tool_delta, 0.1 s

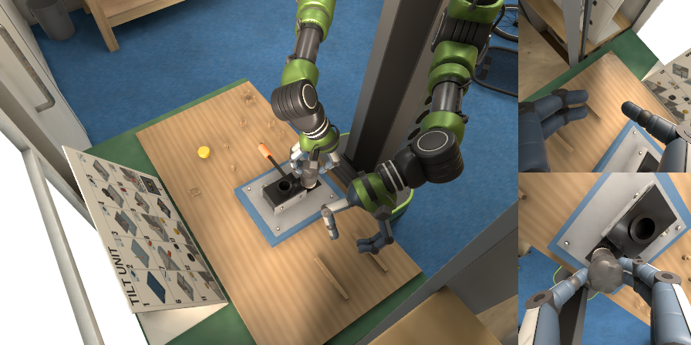R 103 771 527, -8 100 1, -98 -8 16, 38, tips 0 -28 144, 12 26 146, -12 28 146. L 146 683 282, -37 76 -53, -93 -24 29, 40, tips 0 29 130, 12 -28 130, -12 -28 131. Base. Camera 886, -3 83 56, 100 4 0

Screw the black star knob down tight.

R499500500500498523485t500526490i500480494m500478493 L500500499500500500499t500500500i500500500m500500500 B500500500
